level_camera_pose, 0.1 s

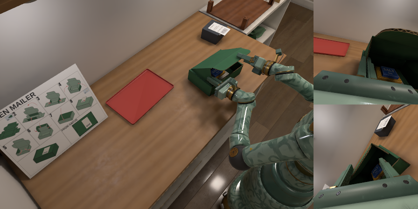R 419 814 868, -63 25 74, 65 69 32, 77. L 261 883 794, -65 13 75, 76 -1 65, 2. Base. Camera 989, 0 81 59, 100 0 0
R605704467437525574565569532077 L565721449435513575576499565002 B500500500

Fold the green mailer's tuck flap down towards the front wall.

R606709467430519569560568543076 L565720449435513575575499566000
